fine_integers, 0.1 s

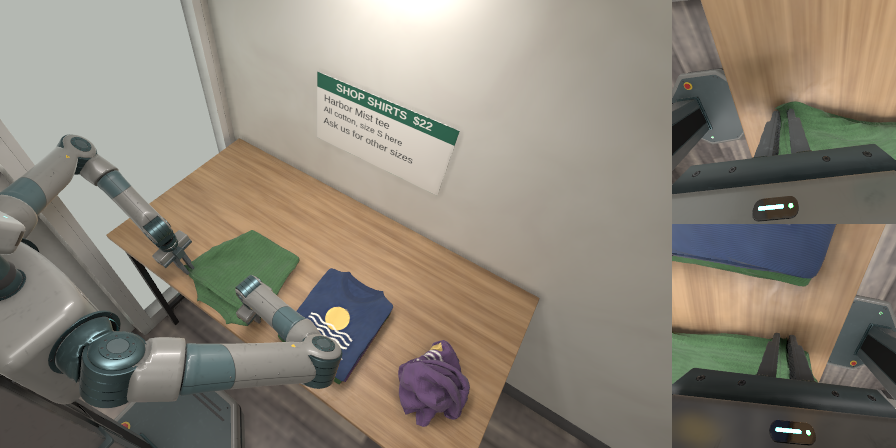R 470 -170 16, 10 9 -99, -99 -3 -10, 16. L 458 184 16, 11 -9 -99, 99 3 10, 15. Base. Camera 92 -705 1319, 53 34 -78, 57 -82 4
46991,-16961,1569,-21608,20853,-117,1611,45786,18385,1617,20996,21475,180,1500,0,0,0

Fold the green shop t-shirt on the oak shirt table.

47389,-16984,1481,-21620,20858,-107,1437,46215,18480,1530,21008,21482,154,1184,5,-9,3
